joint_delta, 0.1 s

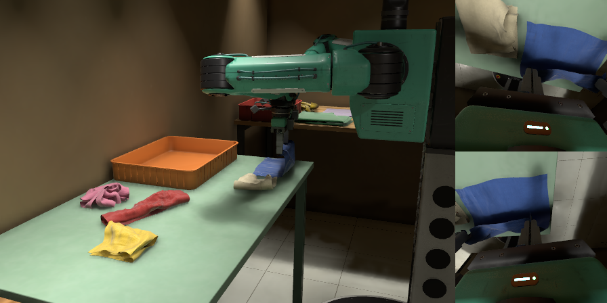R joints 100 53 -118 132 -99 71 -108, 414 -221 99, -1 0 -100, 11 -99 0, 2. L joints 89 10 -103 115 82 -79 111, 395 -57 98, 1 0 -100, 10 -100 0, 1. Torso joints 637. Base. Camera 19 1396 489, 35 -90 -26, -93 -36 -1

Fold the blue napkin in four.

R502517500536499510517501 L500489505526499491536502 B500500500
